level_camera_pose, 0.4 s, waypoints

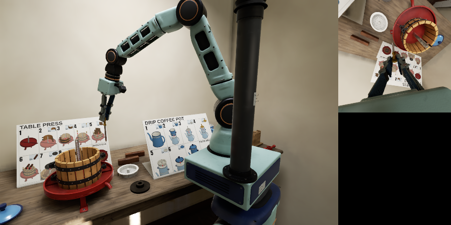R -309 169 813, -31 94 13, -36 1 -93, 17. Base. Camera 481, 0 19 98, 100 1 0
R423542453469594513464501407017 B500500500

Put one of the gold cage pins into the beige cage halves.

R426544436468594508479501402000
